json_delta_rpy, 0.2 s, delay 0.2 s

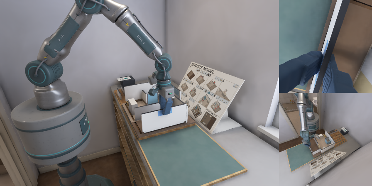R 588 -121 129, 0 1 -100, -23 97 1, 7. Base. Camera 432 -831 562, 5 91 -41, 99 -9 -7

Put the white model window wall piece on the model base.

{"arm": {"position": {"x": -0.4, "y": 0.1, "z": -3.3}, "grip": 0.00}}
